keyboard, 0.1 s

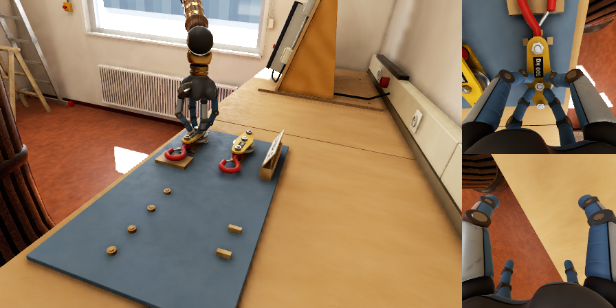R -423 164 -4, 1 100 -1, 2 -1 -100, 195, tips 0 -110 179, 109 0 179, 0 109 179, -109 0 179. L -87 384 918, 0 100 0, -91 0 -41, 33, tips 0 27 179, 26 0 179, 0 -26 179, -27 0 179. Base. Camera 1416, 4 47 88, 100 -8 0

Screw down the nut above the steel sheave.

L> q10
